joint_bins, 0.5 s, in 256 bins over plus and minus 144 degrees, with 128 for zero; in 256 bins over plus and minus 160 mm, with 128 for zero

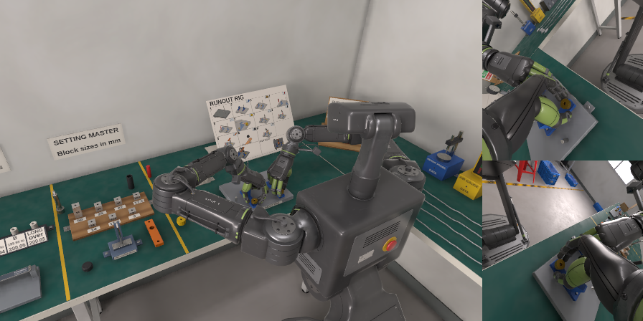R joints 86 37 -90 97 119 -68 -62, 409 -63 48, -1 0 -100, -43 90 0, 29, tips 15 25 124, 24 68 125, 7 68 125, -10 41 62, -21 39 55. L joints 95 38 -102 100 123 -57 -58, 410 59 48, 0 0 -100, 32 95 0, 30, tips 15 -24 124, 24 -70 125, 6 -70 125, -10 -40 62, -21 -39 57. Torso joints 367. Base. Camera -387 585 882, 71 -42 -57, -49 -87 2

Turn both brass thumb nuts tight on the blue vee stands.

127 117 129 115 131 107 101 78 128 128 128 128 129 129 128 128 128 128 127 130 129 128 131 142 130 111 143 100 150 184 81 128 128 128 128 128 128 128 128 128 128 128 130 128 128 129 130 128 128 128
